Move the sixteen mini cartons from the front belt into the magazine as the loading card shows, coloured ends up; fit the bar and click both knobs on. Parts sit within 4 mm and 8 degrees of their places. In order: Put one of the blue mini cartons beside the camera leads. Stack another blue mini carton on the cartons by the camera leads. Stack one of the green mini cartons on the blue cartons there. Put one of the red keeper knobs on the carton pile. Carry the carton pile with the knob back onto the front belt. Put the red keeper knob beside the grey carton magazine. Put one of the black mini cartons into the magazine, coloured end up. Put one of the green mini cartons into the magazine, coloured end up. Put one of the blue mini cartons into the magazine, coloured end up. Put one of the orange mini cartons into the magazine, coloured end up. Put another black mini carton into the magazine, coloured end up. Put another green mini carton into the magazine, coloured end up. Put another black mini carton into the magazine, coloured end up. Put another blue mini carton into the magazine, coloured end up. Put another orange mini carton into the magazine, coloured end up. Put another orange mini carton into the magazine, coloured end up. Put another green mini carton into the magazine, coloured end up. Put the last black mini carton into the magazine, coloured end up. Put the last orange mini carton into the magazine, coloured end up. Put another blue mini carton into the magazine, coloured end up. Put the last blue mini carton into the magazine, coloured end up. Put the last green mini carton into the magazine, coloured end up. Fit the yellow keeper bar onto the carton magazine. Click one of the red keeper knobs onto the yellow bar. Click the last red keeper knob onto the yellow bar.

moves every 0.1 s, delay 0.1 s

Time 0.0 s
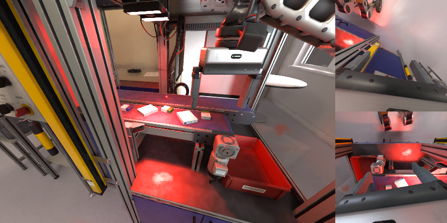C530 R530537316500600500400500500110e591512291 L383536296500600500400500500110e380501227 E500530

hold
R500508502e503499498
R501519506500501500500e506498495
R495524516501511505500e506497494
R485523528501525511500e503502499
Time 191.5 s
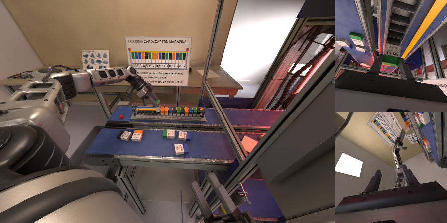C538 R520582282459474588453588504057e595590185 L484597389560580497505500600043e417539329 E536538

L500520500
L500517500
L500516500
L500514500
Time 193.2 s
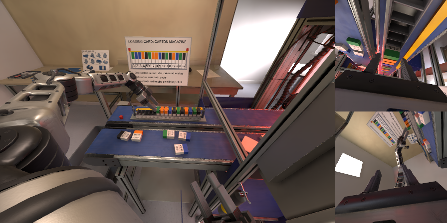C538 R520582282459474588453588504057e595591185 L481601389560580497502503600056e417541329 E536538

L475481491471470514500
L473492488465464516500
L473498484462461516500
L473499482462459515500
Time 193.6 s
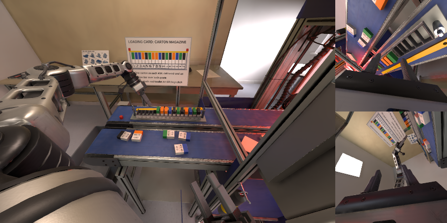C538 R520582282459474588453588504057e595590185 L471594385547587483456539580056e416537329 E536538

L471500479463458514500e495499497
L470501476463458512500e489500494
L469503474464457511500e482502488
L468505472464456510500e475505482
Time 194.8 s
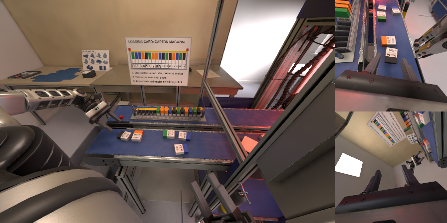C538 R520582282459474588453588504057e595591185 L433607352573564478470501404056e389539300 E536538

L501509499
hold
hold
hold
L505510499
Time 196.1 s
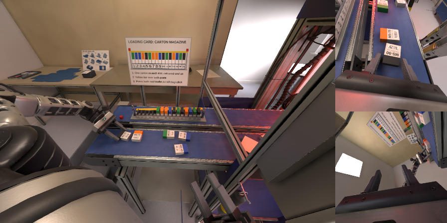C538 R520583282459474588453588504057e595590185 L439620350574564479473500404056e392540305 E536538

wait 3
L500500500500500500495
hold
hold
L500487500
L502473502502502500500
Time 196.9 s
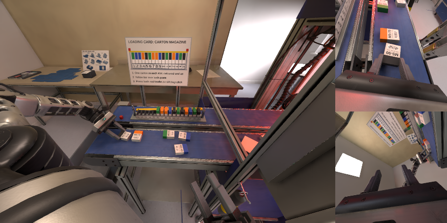C538 R520583282459474588453588504057e595590185 L439620350574564479473500404043e392540305 E536538

L510464510509512498500
L520463519516524495500
L528469528523534493500
L531475531528540492500
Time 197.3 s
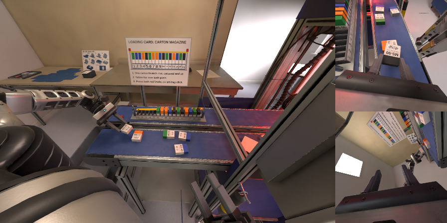C538 R520583282459474588453588504057e595590185 L443606354572565474457513411043e392539304 E536538

L531479531531542491500
L529481531532541491500
L527484529534540491500
L526486528535539491500
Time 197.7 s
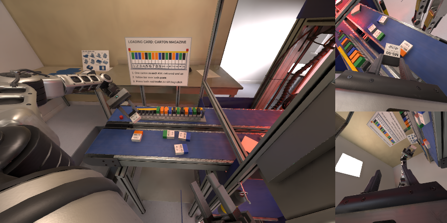C538 R520583282459474588453588504057e595590185 L455597367561571464421549464043e404538320 E536538

L524487526535539490500e522492515
L522489524536538490500
L520491523537537489500
L519493521537537488500
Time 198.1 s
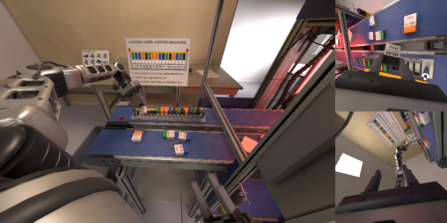C538 R520583282459474588453588504057e595590185 L466592378552580471430560539043e413536327 E536538

L518494519537536487500
L517495517538534487500
L514496513536532486500
L511498510532528487500
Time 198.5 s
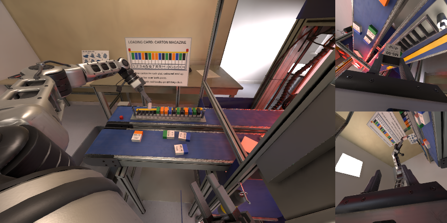C538 R520583282459474588453588504057e595590185 L474589386556582488475531592043e414537327 E536538

L509507506521518491500
L507515502510508496500
L504512501503503499500e501500502
L501504500
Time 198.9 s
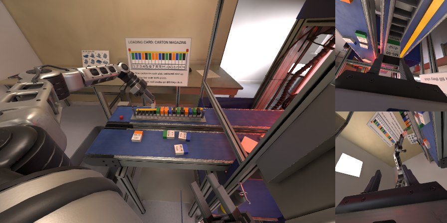C538 R520583282459474588453588504057e595590185 L478591389564577497504501600043e412539326 E536538

hold
hold
hold
hold
L500511500
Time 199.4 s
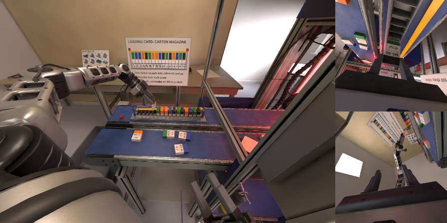C538 R520582282459474588453588504057e595590185 L478592389564577496505500600043e413538327 E536538

L499522501
L499527501
L500525501
L500521501
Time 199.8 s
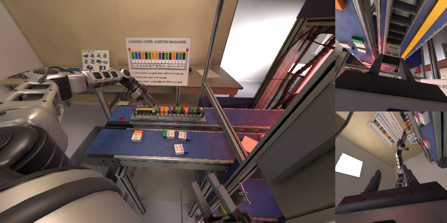C538 R520582282459474588453588504057e595590185 L478599389564577496505500600043e414540327 E536538

L500517501
L500515500
L500513500
L500508500
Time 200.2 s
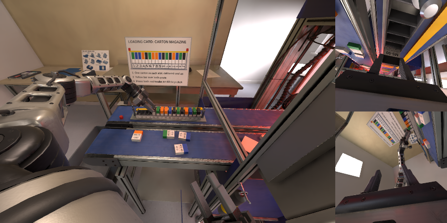C538 R520582282459474588453588504057e595590185 L478607390564577496505500600043e416543328 E536538

hold
hold
hold
hold
L500500500500500500514
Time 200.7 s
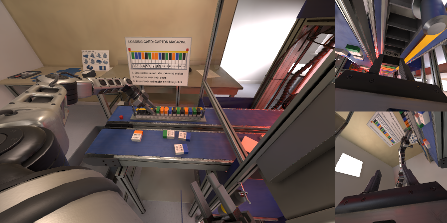C538 R520582282459474588453588504057e595590185 L478609390564577497505500600043e417543329 E536538

L500500500500500500513
hold
L500500500
L498493500
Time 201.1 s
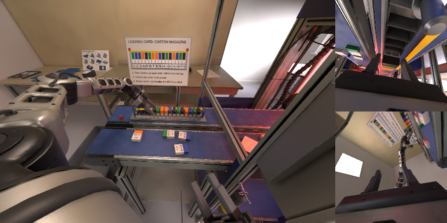C538 R520582282459474588453588504057e595590185 L478609390564577497505500600056e416543329 E536538

L494480500
L488471498498495504500
L482470494494487511500
L480478488488479519500
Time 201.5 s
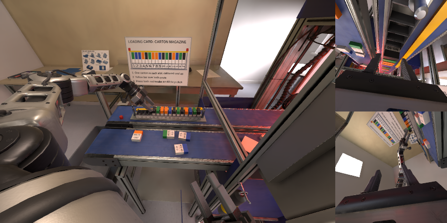C538 R520582282459474588453588504057e595590185 L475602389563578498503501600056e413541327 E536538

L481491482483472525500e494486494
L482501478480468529500e503488501
L483505474477465530500e511491507
L484506470474464531500e519494513
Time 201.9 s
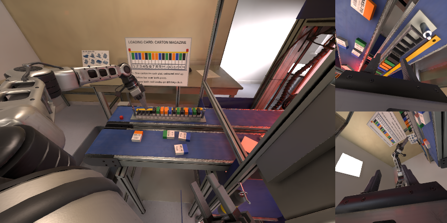C538 R520583282459474588453588504057e595590185 L467597382534594497463517591056e410536324 E536538

L486506467472463531500e526495517
L489507465470463530500e529497517
L493507464469463528500
L495510466471467525500
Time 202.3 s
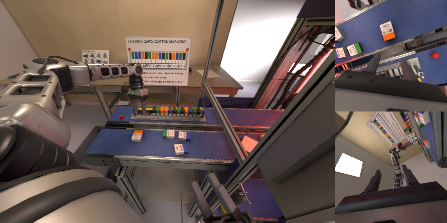C538 R520582282459474588453588504057e595590185 L461599369501594467415518549056e419533330 E536538

L498518472478475518500
L499523480486484511500
L499520489494493505500
L500513496
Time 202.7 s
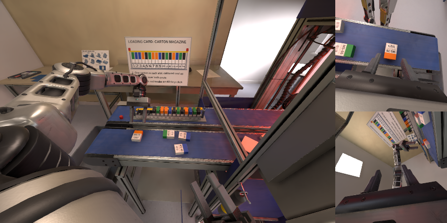C538 R520582282459474588453588504057e595590185 L460606357495578437400501510056e427538334 E536538

L501506499500500500500
hold
L500500500
hold
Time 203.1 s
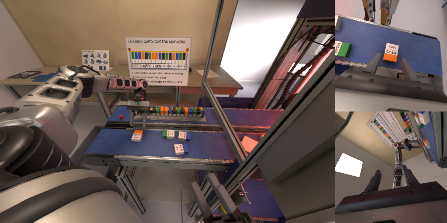C538 R520582282459474588453588504057e595590185 L460610356495576436400500508056e428539335 E536538

L500502499
L500508497
L499514494
L499518492
L499518492
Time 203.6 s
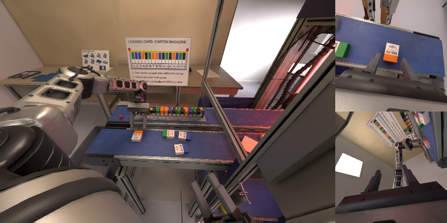C538 R520582282459474588453588504057e595590185 L460613355495577436400500508056e428540334 E536538

L500515493e501501500
L500512495e501501500
hold
hold
